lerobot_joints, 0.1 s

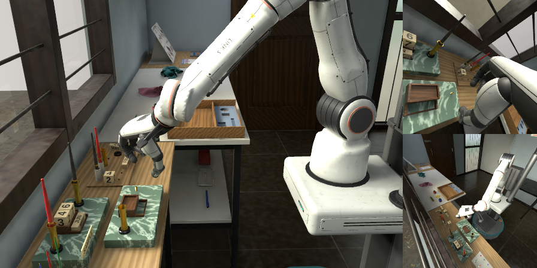R joints -15 14 120 128 -55 -67, 604 -14 109, -2 -26 -97, 78 -61 15, 37, tips 22 24 172, 23 103 162, 9 61 106, -14 57 94, -31 55 84. Torso joints 478. Base. Camera 458 903 592, -2 -92 -39, -100 2 -1
{"j1.pos": -15.2, "j2.pos": 14.1, "j3.pos": 119.7, "j4.pos": 128.3, "j5.pos": -55.1, "j6.pos": -67.5, "grip.pos": 27, "thumb_x.pos": 21.8, "thumb_y.pos": 23.5, "thumb_z.pos": 172.2, "index_x.pos": 22.5, "index_y.pos": 102.7, "index_z.pos": 162.3, "middle_x.pos": 9.2, "middle_y.pos": 61.5, "middle_z.pos": 105.8, "ring_x.pos": -14.0, "ring_y.pos": 57.2, "ring_z.pos": 93.9, "little_x.pos": -30.7, "little_y.pos": 55.4, "little_z.pos": 84.3, "t1.pos": 478.3, "forward.pos": 0.0, "left.pos": 0.0, "turn_left.pos": 0.0}

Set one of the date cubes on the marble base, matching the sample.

{"j1.pos": -9.7, "j2.pos": 15.8, "j3.pos": 119.9, "j4.pos": 118.8, "j5.pos": -50.6, "j6.pos": -71.3, "grip.pos": 23, "thumb_x.pos": 21.8, "thumb_y.pos": 28.7, "thumb_z.pos": 160.4, "index_x.pos": 23.4, "index_y.pos": 100.0, "index_z.pos": 156.9, "middle_x.pos": 9.2, "middle_y.pos": 61.5, "middle_z.pos": 105.7, "ring_x.pos": -13.9, "ring_y.pos": 57.4, "ring_z.pos": 93.1, "little_x.pos": -30.4, "little_y.pos": 55.4, "little_z.pos": 84.4, "t1.pos": 478.3, "forward.pos": 0.0, "left.pos": 0.0, "turn_left.pos": 0.0}
